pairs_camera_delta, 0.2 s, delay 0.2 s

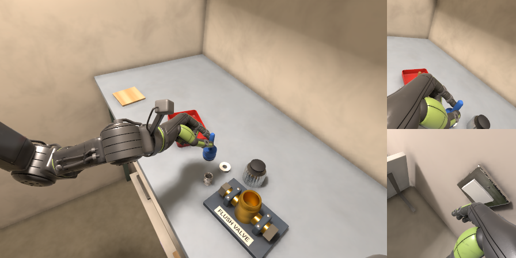R 275 50 186, 60 -46 65, 79 24 -56, 96, tips 15 -12 123, 21 106 124, 4 106 125, -13 107 122, -28 104 102. L 36 26 551, 82 40 42, 4 68 -73, 1, tips 15 -34 124, 16 -55 125, 7 -45 62, -10 -43 56, -22 -42 51. Camera 1359, 6 -74 -67

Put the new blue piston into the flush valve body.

R: position x=+0 y=+0 z=+0 rotation rx=+0.0 ry=+0.0 rz=-0.1 | L: position x=+61 y=+49 z=-57 rotation rx=-1.1 ry=+11.2 rz=+10.1 grip=-1 thumb thumb_x=+1 thumb_y=-9 thumb_z=-3 index index_x=+2 index_y=+8 index_z=-3 middle middle_x=+0 middle_y=+0 middle_z=+0 ring ring_x=+0 ring_y=+0 ring_z=+0 little little_x=+1 little_y=+0 little_z=+0
